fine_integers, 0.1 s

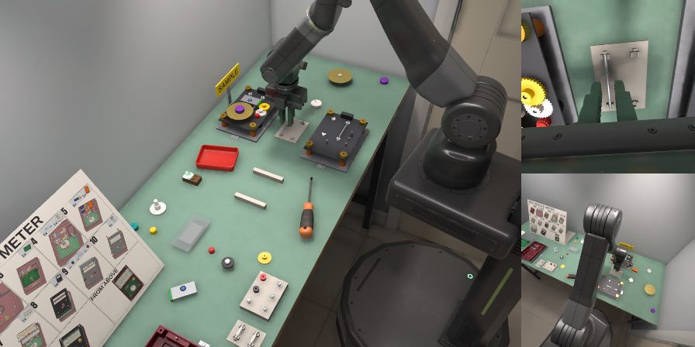R 542 31 33, 0 0 -100, -99 -16 0, 16. Base. Camera -84 889 947, 45 -51 -73, -79 -61 -5
54188,3131,3336,23926,-20318,-33,1558,0,0,0

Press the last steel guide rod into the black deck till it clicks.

54183,3134,2161,23932,-20327,-26,1558,-13,18,0
